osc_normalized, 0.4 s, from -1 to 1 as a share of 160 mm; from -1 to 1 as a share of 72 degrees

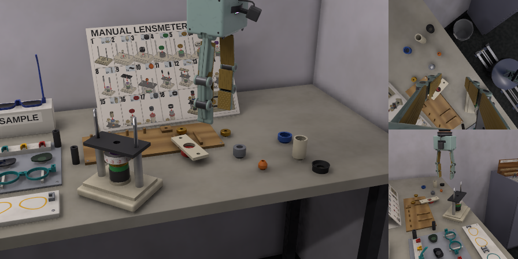R 842 211 178, -2 0 -100, -95 -30 2, 80. Base. Camera 194 -435 547, 61 67 -42, 74 -67 -1

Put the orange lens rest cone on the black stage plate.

[0.426, -0.218, -0.330, 0.000, 0.000, 0.000, 0.10, 0.000, 0.000, 0.000]
